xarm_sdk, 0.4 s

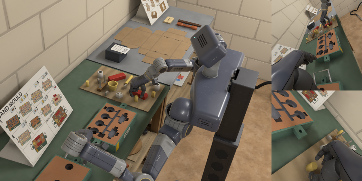R 425 -170 913, 0 0 -100, 92 39 0, 20, tips 15 22 124, 15 71 125, 6 44 74, -10 40 66, -21 39 59. L 391 422 1063, 6 -16 -98, -34 92 -17, 96, tips 15 12 123, 21 -106 124, 4 -106 125, -13 -107 122, -28 -104 102. Base. Camera -111 1221 2109, 29 -74 -61, -91 -41 7
right.set_servo_cartesian([424.7, -170.5, 912.7, -179.9, 0.1, 113.0])
right.set_gripper_position(181)
right.move_thumb(14.6, 22.1, 124.5)
right.move_index(15.3, 71.4, 125.2)
right.move_middle(6.4, 43.6, 74.2)
right.move_ring(-9.6, 39.9, 66.0)
right.move_little(-21.3, 39.2, 59.4)
left.set_servo_cartesian([390.6, 422.4, 1063.1, -170.0, -0.3, -159.7])
left.set_gripper_position(850)
left.move_thumb(15.0, 12.0, 123.1)
left.move_index(21.1, -105.7, 124.2)
left.move_middle(4.0, -106.2, 125.3)
left.move_ring(-12.5, -106.9, 121.5)
left.move_little(-28.1, -104.4, 102.2)
base.move(0.0, 0.0, 0.0)

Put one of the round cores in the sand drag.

right.set_servo_cartesian([424.6, -170.6, 910.8, -179.9, 0.1, 112.9])
right.set_gripper_position(118)
right.move_thumb(15.6, 28.1, 124.5)
right.move_index(15.3, 67.9, 125.2)
right.move_middle(6.4, 43.6, 74.7)
right.move_ring(-9.6, 39.9, 66.1)
right.move_little(-20.8, 39.2, 58.6)
left.set_servo_cartesian([390.7, 422.3, 1063.1, -170.0, -0.3, -159.7])
base.move(-0.1, 0.0, 0.0)
